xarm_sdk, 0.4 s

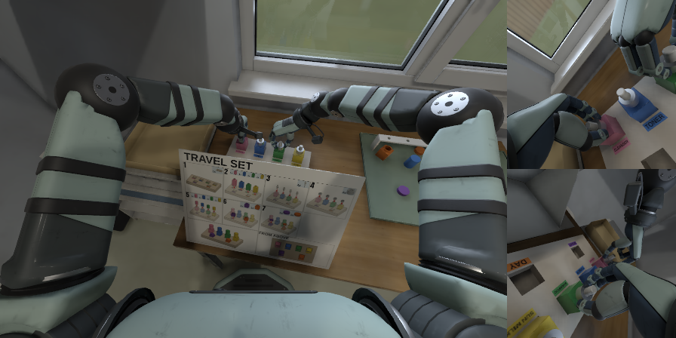R 575 -94 848, 0 -1 -100, 15 99 -1, 17, tips 12 24 104, 20 56 105, 5 52 105, -9 34 53. L 610 40 850, 0 0 -100, -99 15 0, 17, tips 16 -23 104, 20 -51 105, 5 -53 105, -8 -34 52. Base. Head 0 57. Camera 126 -1 1398, 54 0 -84, 0 -100 0
right.set_servo_cartesian([574.9, -94.3, 848.2, -179.6, 0.2, 171.2])
right.set_gripper_position(178)
right.move_thumb(11.8, 24.3, 104.3)
right.move_index(20.1, 55.6, 105.0)
right.move_middle(4.8, 52.1, 104.8)
right.move_ring(-8.8, 34.2, 52.6)
left.set_servo_cartesian([609.9, 40.1, 849.8, 179.9, -0.1, -98.4])
left.set_gripper_position(175)
left.move_thumb(16.0, -23.1, 104.3)
left.move_index(20.2, -51.4, 105.5)
left.move_middle(4.6, -53.1, 105.1)
left.move_ring(-8.0, -34.0, 52.4)
base.move(0.0, 0.0, 0.0)
head.move(0.0, 57.3)

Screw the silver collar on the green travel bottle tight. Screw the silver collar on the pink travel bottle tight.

right.set_servo_cartesian([574.2, -95.1, 848.5, -179.9, 0.5, 131.5])
right.set_gripper_position(16)
right.move_thumb(14.3, 38.0, 100.2)
right.move_index(19.2, 47.6, 103.2)
right.move_middle(4.7, 46.6, 102.8)
right.move_ring(-8.8, 34.2, 49.9)
left.set_servo_cartesian([611.3, 42.1, 849.4, 180.1, -0.3, -138.6])
left.set_gripper_position(1)
left.move_thumb(11.3, -36.2, 100.3)
left.move_index(18.4, -43.6, 102.6)
left.move_middle(4.6, -46.5, 102.5)
left.move_ring(-8.0, -34.0, 49.9)
base.move(0.0, -0.2, 0.0)
